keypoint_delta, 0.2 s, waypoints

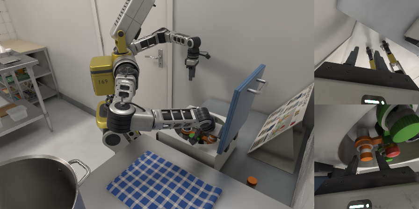R 235 578 711, 42 77 49, -76 0 64, 50. L 200 497 1171, 0 100 0, -41 0 -91, 46. Base. Camera 714, -1 51 86, 100 3 0

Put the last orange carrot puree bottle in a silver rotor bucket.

R495476493499500500499500500 L500500500500500500499500500 B500500500
